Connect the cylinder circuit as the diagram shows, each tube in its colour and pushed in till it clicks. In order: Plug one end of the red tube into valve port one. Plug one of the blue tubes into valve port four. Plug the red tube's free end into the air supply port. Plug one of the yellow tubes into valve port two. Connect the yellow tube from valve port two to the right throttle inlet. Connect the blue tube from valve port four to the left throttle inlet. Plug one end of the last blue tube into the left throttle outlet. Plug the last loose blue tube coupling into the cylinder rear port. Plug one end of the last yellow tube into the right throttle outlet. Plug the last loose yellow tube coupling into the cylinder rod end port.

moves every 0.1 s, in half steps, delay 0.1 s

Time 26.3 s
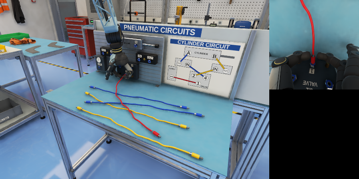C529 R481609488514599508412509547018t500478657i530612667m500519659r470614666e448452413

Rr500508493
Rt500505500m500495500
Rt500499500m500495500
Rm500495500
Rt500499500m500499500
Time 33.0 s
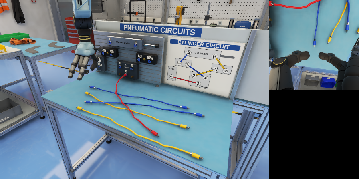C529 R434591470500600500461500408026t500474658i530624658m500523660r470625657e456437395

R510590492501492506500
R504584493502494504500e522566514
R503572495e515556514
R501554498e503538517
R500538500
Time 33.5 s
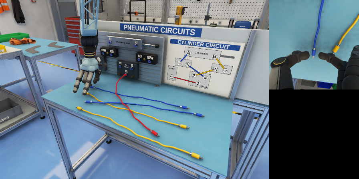C529 R436613468496600501465500406026t500474658i530624658m500523660r470625657e461454399

R500520500
hold
R500504500500498500500m500501501
Rt500500501
hold
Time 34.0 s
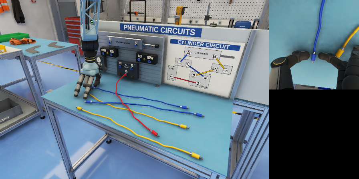C529 R436617469496600502465500406025t500474657i530624658m500523659r470625657e461457401

hold
R501504498t500502501m500498501
R503506499t500504501m500496501
hold
Rt500504501m500496501
Rm500496501
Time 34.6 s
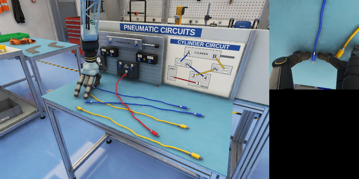C529 R436617469496600502466500406018t500478657i530624658m500519659r470625657e461457401

Rt500503501m500496501
Rm500496501
Rt500503501m500496501
Rt500503501m500496501
R501502498t500502498m500494497r500499501
R501486498t500511493i500497502m500480488r500495505
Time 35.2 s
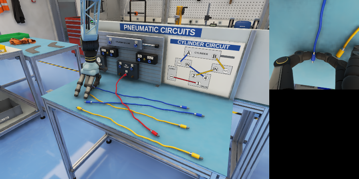C529 R436617469496600502466500406009t500481658i530624658m500514660r470625657e461457400

R504464498497506501500t500520487i500494505m500469476r500493506
R514440500492522505500t500522485i500491507m500467473r500493506
R526432500486538510500t500524485i500493505m500466474r500492506
R540440500484548513500i500495504r500492506
R546454499483552515500i500498501r500492506
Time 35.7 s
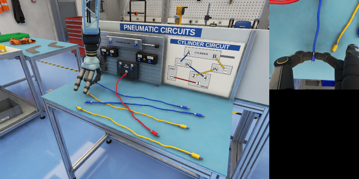C529 R439607468493600498453495412004t500483656i530611668m500511658r470617663e462452396

R549468498485554516500m500466473r500492505
R549476498485554519500i500501499r500492505
R550482497487554520500r500492505e536534459
R551488495490554520500m500465473r500492505
R548490496491554521500
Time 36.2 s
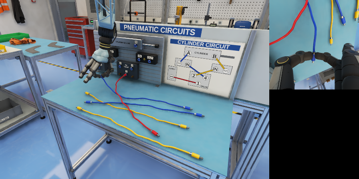C529 R450599468476597492421476444004t500484657i530604673m500512659r470605671e469456387

R548492496493554522500
R549492494496554521500
R551494495500554522500
R549494494502554523500
R551494495504554524500
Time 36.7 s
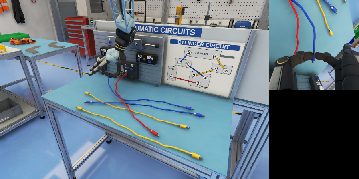C529 R462596467457590504410458487004t500484657i530604673m500511659r470599675e478463374

R553494496505554522500
R558494499507554522500
R564494508509552520500
R568496520510550518500
R560500539508534513500
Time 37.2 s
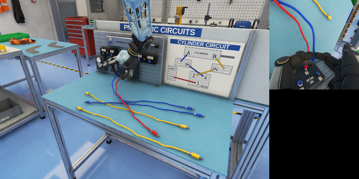C529 R476595467448580530423441525004t500484657i530604673m500511659r470599675e485472357

R546506554506518506500
R534506558
R524502547
R515500524
R503500509
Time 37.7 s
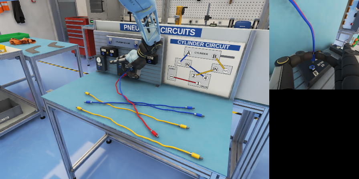C529 R488595479449576541432436534004t500484657i530604673m500511659r470599675e486481360

hold
hold
hold
R504494501
R511490502
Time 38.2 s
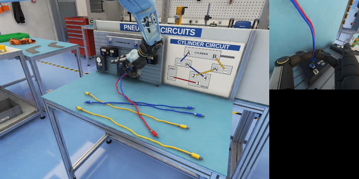C529 R488595480450576542431436534004t500484657i530604673m500511659r470599675e485481361

R510492507
R505498508
R501504510
R501504510
R501504510
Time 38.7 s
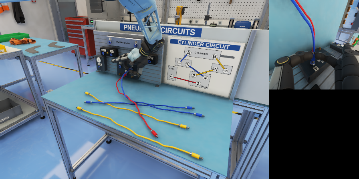C529 R490594481450576542431436534004t500484657i530604673m500511659r470599675e485482363

R503502509
R505500510
R508498513
R507498514
R508498513
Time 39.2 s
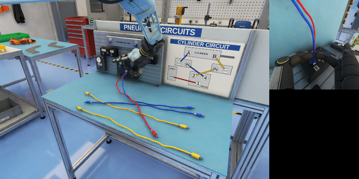C529 R491595484450576541431436534004t500484657i530604673m500511659r470599675e485483365

R502498504
R500498500
R500498500
R500498500500500500500
hold
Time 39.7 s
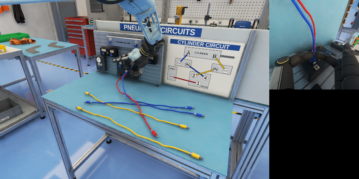C529 R491595484450576542431436534004t500484657i530604673m500511659r470599675e484483365

R500498500
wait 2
Rt500512493i500502499m500480488
Rt500500499i500501500m500499500
Rt500499500
Rm500500499
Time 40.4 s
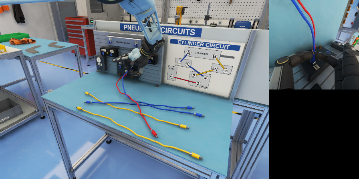C529 R491595484450576542431436534005t500483658i530604673m500512660r470599675e484483365

Rt500500499i500499501m500500499
Rt500500499i500500501m500501499r500502499
Rt500496499i500503498m500505499r500505497
Rt500494500i500510493m500508500r500513492
Rt500493500i500513491r500514491
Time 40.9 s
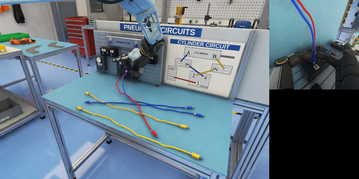C529 R491595484450576542431436534010t500480657i530602674m500514659r470601674e484483365

Rt500496501i500519486m500504501r500514490
Rt500500501r500512491
Ri500510492r500510491
Rt500502500i500505495r500507494
Ri500504497r500503497
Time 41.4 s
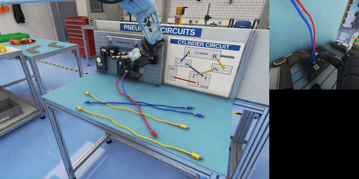C529 R491595484450576542431436534022t500476658i530621660m500521660r470621660e484483365

Rt500501500r500503497
Ri500504496
R495502497500502500500i500502498
R491506492503506499500r500503497
R489506491503506499500
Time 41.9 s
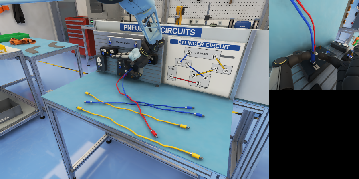C529 R491595484450576542432436535020t500477658i530624657m500521660r470619662e485483365

R493502493503504499500r500503497
Rr500506495
hold
hold
Rt500502500m500498500
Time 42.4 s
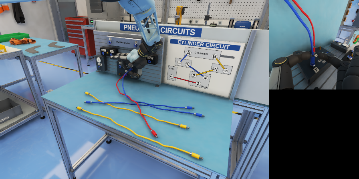C529 R489596483452575545432436536020t500477658i530625657m500521660r470621660e485482362

Rt500505500m500495500
R500500500
Rt500499500m500495500
R500500500t500498500m500495500
Rm500495500
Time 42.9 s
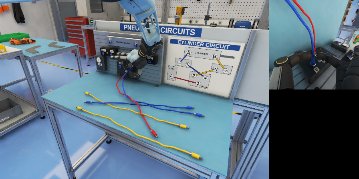C529 R489596483452575545432436536013t500480658i530625657m500516660r470624657e485482362

Rm500495500
Rm500495500
Rm500498500
Rt500509496i500497503m500490494r500498501
Rt500514493i500493506m500483488r500494505
